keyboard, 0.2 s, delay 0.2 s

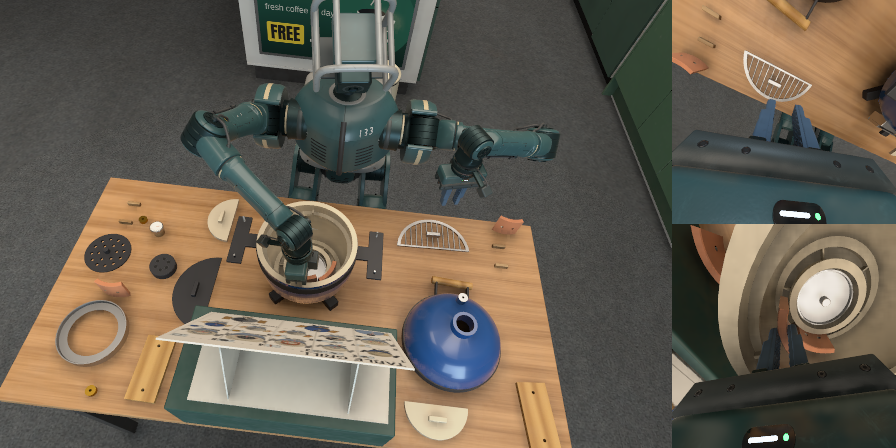R -33 965 480, 6 100 -1, 10 0 99, 12. L 351 878 676, 0 100 -2, -99 0 -16, 24. Base. Camera 1879, 5 83 56, 100 -5 0

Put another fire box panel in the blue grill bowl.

R> a1 f2 w1 x12
